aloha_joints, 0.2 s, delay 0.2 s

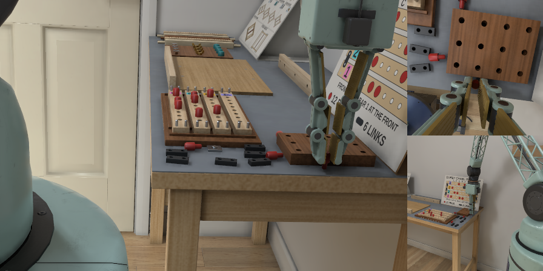R joints 41 41 118 0 22 -41, 534 -444 38, 0 0 -100, -1 -100 0, 12. Torso joints 105. Camera -285 -147 327, 94 -12 -32, -10 -99 6
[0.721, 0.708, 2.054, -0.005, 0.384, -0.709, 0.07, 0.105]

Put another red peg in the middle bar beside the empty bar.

[0.717, 0.659, 2.045, -0.004, 0.442, -0.706, 0.00, 0.105]
